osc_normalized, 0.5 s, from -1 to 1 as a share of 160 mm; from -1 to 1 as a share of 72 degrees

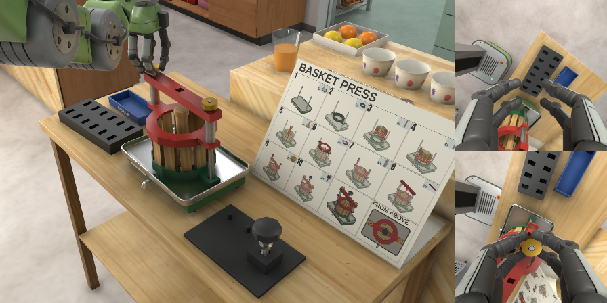R 512 161 253, 0 0 -100, 90 44 -1, 4, tips 18 -12 147, 18 8 146, -18 17 147, -18 -16 147. L 399 379 284, 0 0 -100, 83 55 -1, 32, tips 18 24 147, 18 -24 146, -18 -24 147, -18 24 147. Base. Camera -22 -709 728, 54 61 -58, 75 -66 1

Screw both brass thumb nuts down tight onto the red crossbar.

[0.001, -0.002, 0.000, 0.000, 0.000, 0.000, 0.48, 0.000, -0.048, 0.000, 0.000, 0.096, 0.008, 0.000, 0.039, -0.006, 0.000, -0.027, 0.000, 0.003, -0.004, 0.000, 0.000, 0.000, 0.000, 0.49, 0.000, 0.000, 0.000, 0.000, 0.000, 0.000, 0.000, 0.000, 0.000, 0.000, 0.000, 0.000, 0.000, 0.000, 0.000]
